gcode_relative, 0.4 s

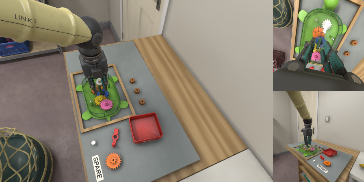R 746 -172 101, 1 0 -100, 99 -12 1, 26. Camera 668 -559 594, 32 49 -81, 88 -48 6

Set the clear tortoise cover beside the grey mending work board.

G91 G1 X-0.5 Y0.3 Z-20.5
